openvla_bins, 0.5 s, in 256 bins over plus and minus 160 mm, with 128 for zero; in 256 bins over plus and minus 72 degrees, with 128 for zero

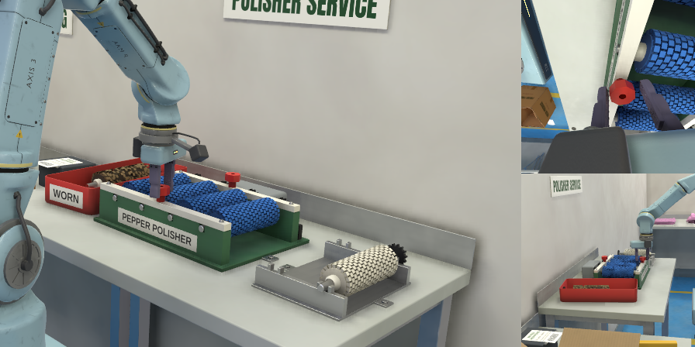R -189 31 1194, -7 97 23, 33 -19 92, 41. Camera 404, 7 -97 -22

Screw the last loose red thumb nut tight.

128 128 128 128 128 128 1
